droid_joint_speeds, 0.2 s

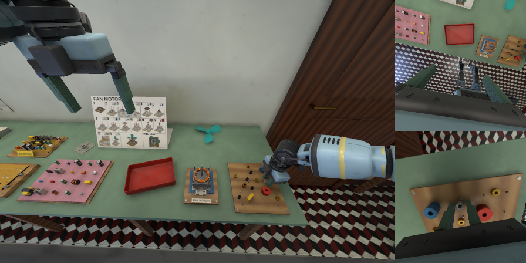R joints 104 50 -121 97 -96 59 -46, 460 -315 26, 0 -1 -100, -100 -9 0, 28. L joints 130 44 -74 108 118 -114 72, 377 212 463, 0 0 -100, 0 -100 0, 110. Torso joints 480. Base. Head 2 42. Camera 144 3 609, 74 3 -67, 3 -100 0

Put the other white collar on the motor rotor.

[0.00, 0.00, 0.00, 0.00, 0.00, 0.00, 0.00, 0.89, 0.00, 0.00, 0.00, 0.00, 0.00, 0.00, 0.00, 0.00, 0.000, 0.000, 0.000, 0.00, 0.00, 0.00]
